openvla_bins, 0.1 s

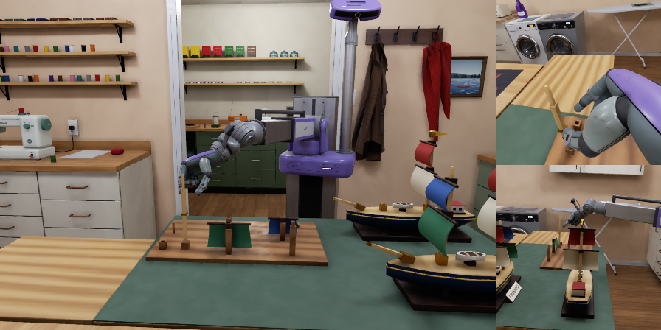R -152 66 892, -8 84 -54, -99 -2 11, 12, tips 15 26 122, 15 69 123, 6 36 87, -9 31 78, -18 32 70. Base. Camera 406, 0 -98 -20

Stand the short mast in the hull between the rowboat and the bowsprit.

128 129 126 128 128 128 32 128 128 128 128 128 128 128 128 128 128 128 128 128 128 128 128 128 128
